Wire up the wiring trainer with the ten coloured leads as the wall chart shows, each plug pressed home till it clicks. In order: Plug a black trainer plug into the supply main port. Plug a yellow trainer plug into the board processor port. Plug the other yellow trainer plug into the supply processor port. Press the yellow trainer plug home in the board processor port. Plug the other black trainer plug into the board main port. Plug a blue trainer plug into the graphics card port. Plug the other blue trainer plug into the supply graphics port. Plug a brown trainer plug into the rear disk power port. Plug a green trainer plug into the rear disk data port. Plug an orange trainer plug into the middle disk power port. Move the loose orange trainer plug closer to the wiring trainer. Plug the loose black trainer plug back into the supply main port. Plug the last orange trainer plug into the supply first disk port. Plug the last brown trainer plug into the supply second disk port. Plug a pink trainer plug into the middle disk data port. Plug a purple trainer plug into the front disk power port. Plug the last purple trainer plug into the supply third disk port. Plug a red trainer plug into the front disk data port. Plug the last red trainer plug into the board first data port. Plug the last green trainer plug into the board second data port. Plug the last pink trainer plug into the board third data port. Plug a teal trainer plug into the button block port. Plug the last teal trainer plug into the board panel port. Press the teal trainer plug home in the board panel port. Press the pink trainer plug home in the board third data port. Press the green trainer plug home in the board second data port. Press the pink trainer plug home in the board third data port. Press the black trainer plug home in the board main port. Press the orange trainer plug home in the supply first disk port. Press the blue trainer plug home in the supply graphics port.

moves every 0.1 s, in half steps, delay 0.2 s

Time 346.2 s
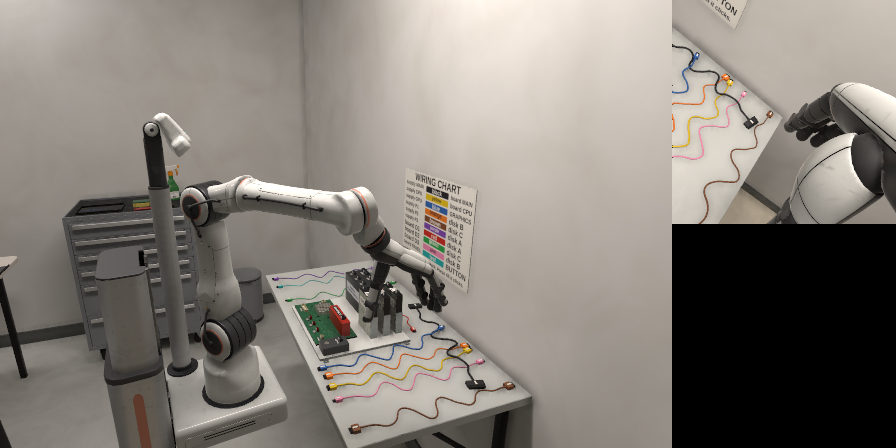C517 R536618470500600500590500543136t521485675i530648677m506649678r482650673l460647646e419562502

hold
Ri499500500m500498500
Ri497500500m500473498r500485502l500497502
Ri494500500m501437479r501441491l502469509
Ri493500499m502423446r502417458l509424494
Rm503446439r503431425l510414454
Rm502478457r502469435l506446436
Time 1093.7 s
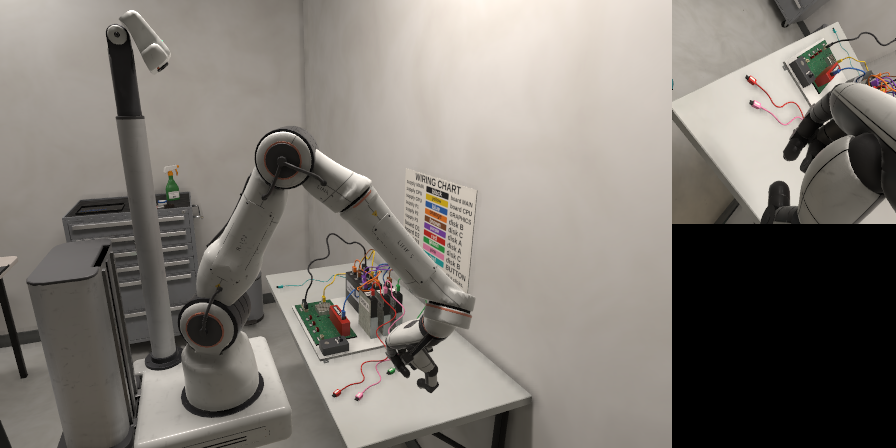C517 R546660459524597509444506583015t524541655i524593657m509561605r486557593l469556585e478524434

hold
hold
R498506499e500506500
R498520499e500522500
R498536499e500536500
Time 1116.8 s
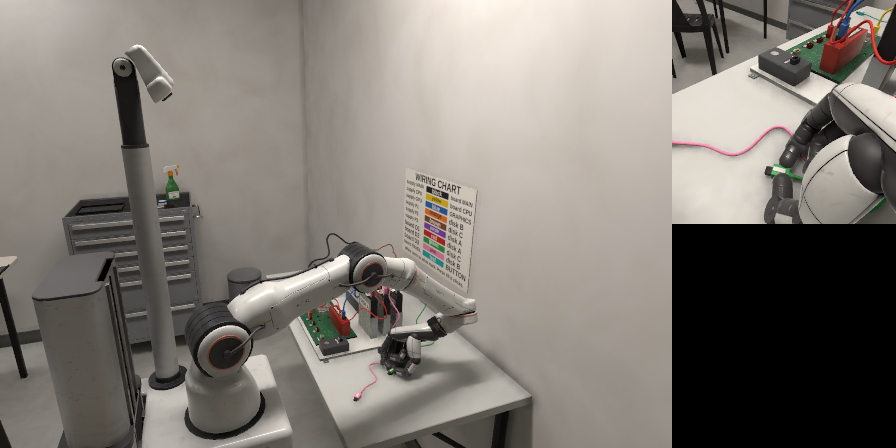C517 R542703524463587467432500574000t524550654i526580657m509561595r486558585l470557576e514597480

R502464497508502493500
R502444497512504489500
R501426498514504486500m500502498r500502499l500501499
R499410502515506484500
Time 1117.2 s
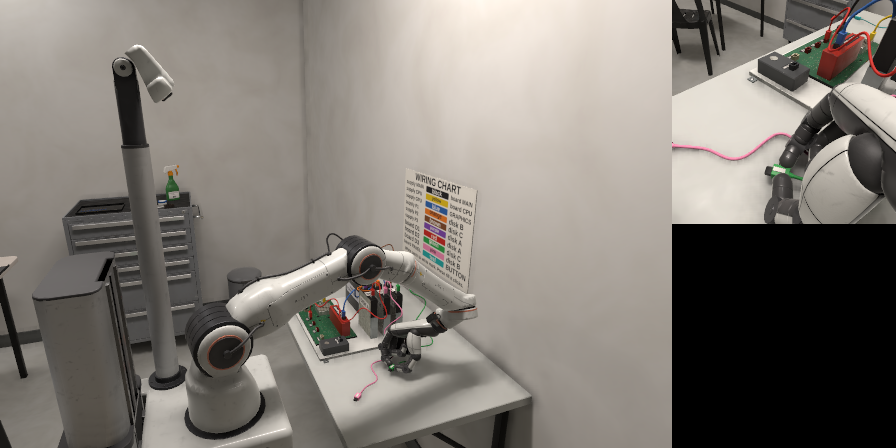C517 R542698524466589470433499574000t524550654i526580657m510562591r486559580l469559573e513591479

R496402502515506484500
R492400504515506481500
R488400508516506480500
R482402513518508481500
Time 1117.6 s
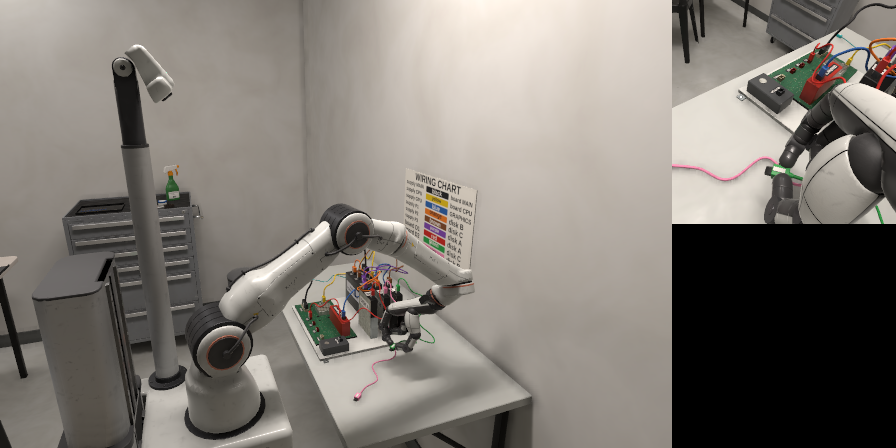C517 R542679525478596482436499577000t524550654i526580657m509564589r486560580l469560572e505570473

R476406517519508479500
R469412524519508477500
R461420530520508475500
R451430535521508473500
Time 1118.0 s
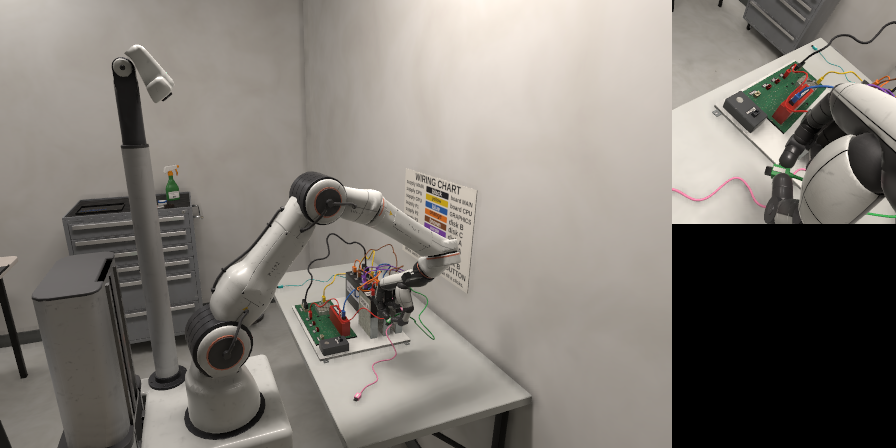C517 R540662529491599494440499580000t524550654i526580657m509564589r486560580l469560572e490550465

R444444542520508472500
R437462550521508471500
R432478553521510471500
R428496555521510471500
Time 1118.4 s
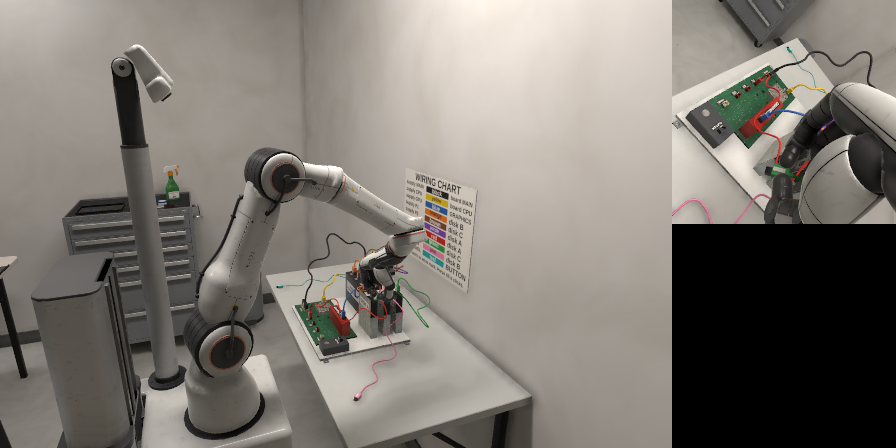C517 R529646539515598511446499584000t524550654i526580657m509564589r486560580l469560572e469536457

R427508557520508472500
R430520556516506474500
R437526550513506477500
R446530542512504482500
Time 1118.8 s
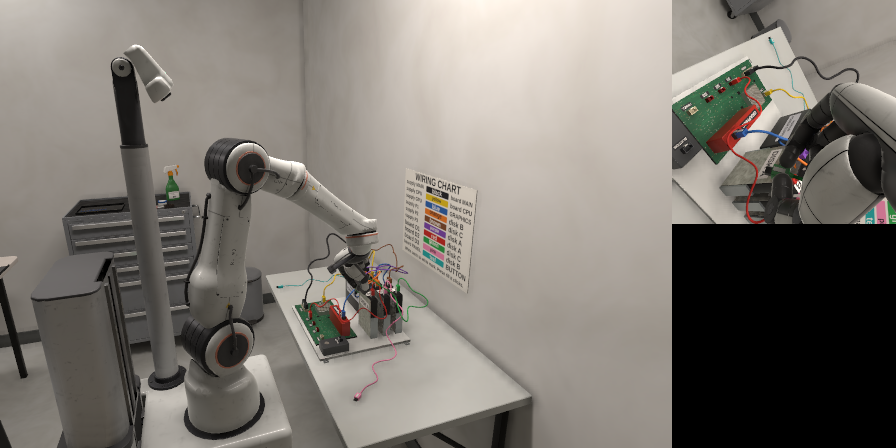C517 R517645551534592521451498587000t524550654i526580657m509564589r486560580l469560572e452531450

R457528532511502486500
R466524527509502489500
R471522523507502491500
R477518520506500492500
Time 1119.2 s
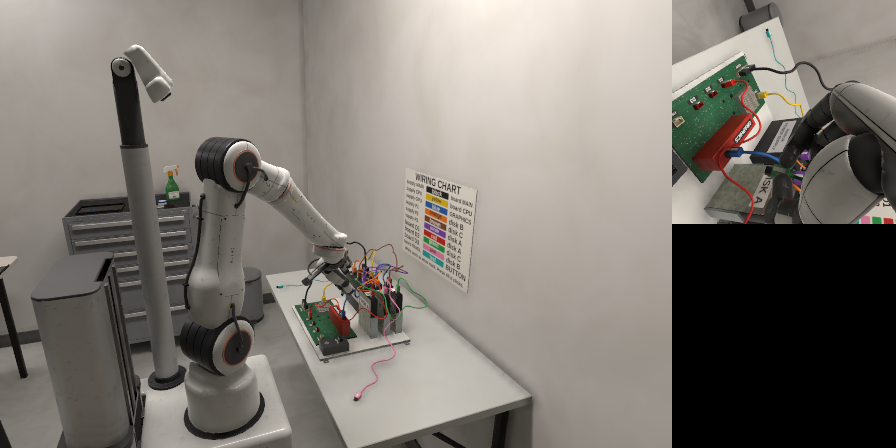C517 R506651561548584526454498589000t524550654i526580657m509564589r486560580l469560572e448530451

R478518518505500494500
R478518518505500494500
R478520518505502494500
R478520518506502492500
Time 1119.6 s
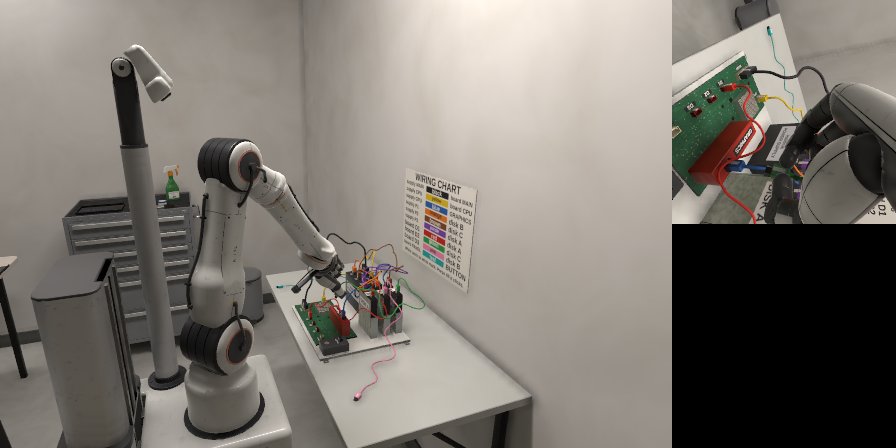C517 R501655566553580528456498590000t524550654i526580657m509564589r486560580l469560572e448531454

R478522518506502492500
R474526520505500491500
R471530523506502489500
R468536528507502488500
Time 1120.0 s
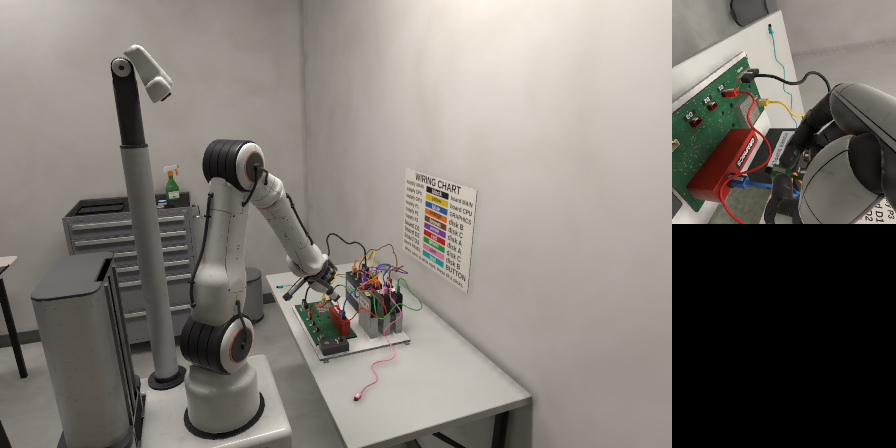C517 R496660570558576529457497590000t524550654i526580657m509564589r486560580l469560572e449532459

R461546533508504486500
R456556539508504483500
R454564542508504483500
R455566544508504483500
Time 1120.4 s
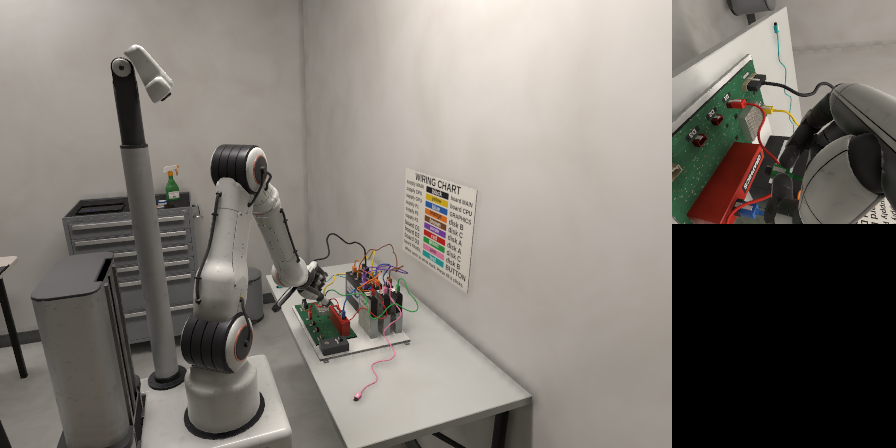C517 R488669578566569531460497592000t524550654i526580657m509564589r486560580l469560572e449536470

R460564540508504483500
R472552529507502485500
R479540519507502488500
R490526513506500492500
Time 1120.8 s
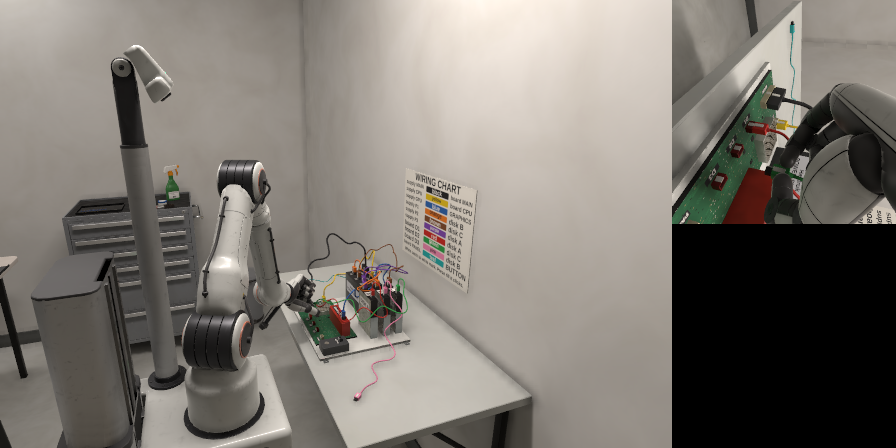C517 R481681586574560531463497593000t524550654i526580657m509564589r486560580l469560572e445547491

R495518509504500495500
R499512504502500497500
R500506503
hold
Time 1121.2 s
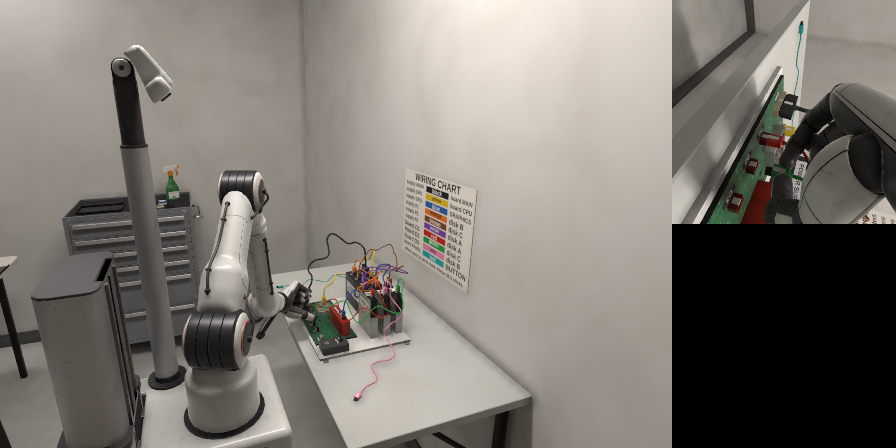C517 R479688589578554532464497593000t524550654i526580657m509564589r486560580l469560572e442554500

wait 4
R501498498
hold
hold
R501500498504500495500
R502504497509500492500
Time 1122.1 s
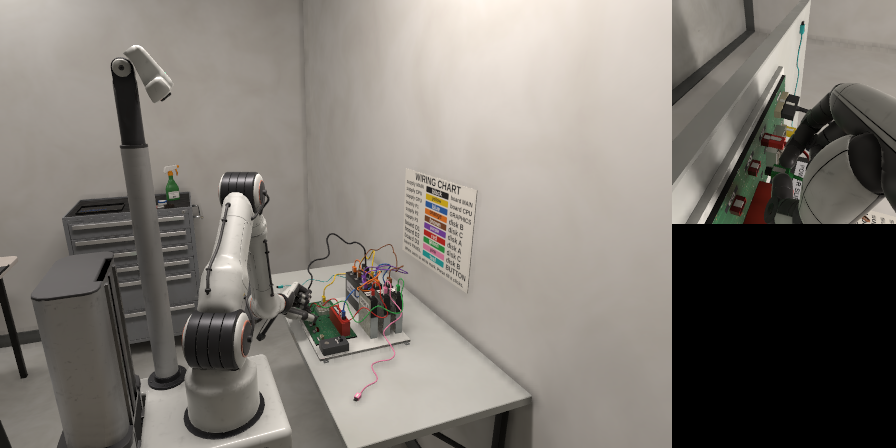C517 R479689590578553533464496593000t524550654i526580657m509564589r486560580l469560572e442555501

R501506496512498492500
R501508496513498490500
R502506497
R501506498504500498500
